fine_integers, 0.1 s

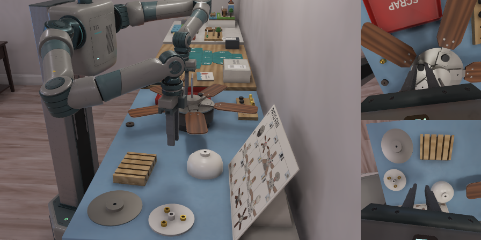R 604 -400 198, 0 0 -100, -3 100 0, 28. L 439 151 140, 0 1 -100, 99 15 0, 27. Base. Camera 994 -1384 771, -31 85 -43, 94 34 -1
60427,-40023,19759,549,-31378,11,2793,43924,15121,13974,-20421,-23769,-42,2698,0,0,0

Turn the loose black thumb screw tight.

60417,-40028,19765,550,-31390,1,2793,43921,15072,13911,-20544,-23661,-30,4400,11,-4,3
